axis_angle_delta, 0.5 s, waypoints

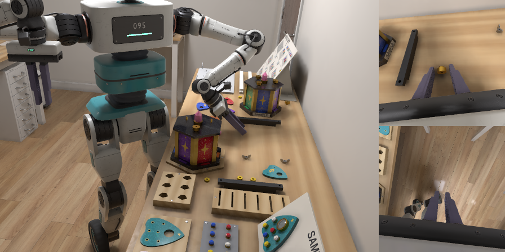R 350 -389 287, 0 0 -100, -48 -88 0, 16. L 373 356 24, 37 60 -71, 85 -52 0, 40. Base. Camera 1331 -503 683, -75 47 -46, 51 86 4

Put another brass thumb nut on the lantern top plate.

right position: 0.0 0.1 0.0; rotation: 0.68 -0.48 -0.56 0.2
left position: 0.0 0.0 -0.5; rotation: -0.90 0.19 -0.38 0.1; gripper: 1.5
